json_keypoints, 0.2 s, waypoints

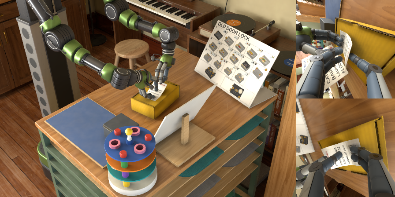R 646 23 96, 11 51 -85, -17 -84 -52, 20, tips 0 -17 145, 12 19 148, -12 20 148. L 632 92 109, 24 -78 -57, -9 57 -82, 13, tips 0 15 145, 12 -15 146, -12 -14 147. Base. Camera 1598 -1097 1160, -53 60 -60, 77 64 -4
{"right": {"points": [632.4, -38.1, 198.3, 649.1, 39.4, 106.0, 642.5, 6.3, 85.5], "thumb": [0.0, -16.8, 145.4], "index": [11.5, 19.3, 147.8], "middle": [-11.5, 20.3, 147.7]}, "left": {"points": [603.3, 185.6, 177.5, 630.2, 100.9, 95.2, 633.2, 82.2, 121.9], "thumb": [0.0, 15.2, 144.9], "index": [11.5, -14.8, 146.3], "middle": [-11.5, -14.4, 146.5]}, "base": [0.0, 0.0, 0.000]}

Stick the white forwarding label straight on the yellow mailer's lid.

{"right": {"points": [631.5, -37.4, 194.2, 649.2, 41.8, 102.8, 641.4, 2.5, 79.1], "thumb": [0.0, -16.6, 145.5], "index": [11.5, 29.0, 149.7], "middle": [-11.5, 24.2, 148.7]}, "left": {"points": [603.7, 186.2, 176.1, 631.2, 101.7, 93.9, 634.5, 83.0, 120.6], "thumb": [0.0, 16.2, 145.8], "index": [11.5, -13.5, 146.3], "middle": [-11.5, -14.3, 146.5]}, "base": [0.1, 0.2, 0.000]}
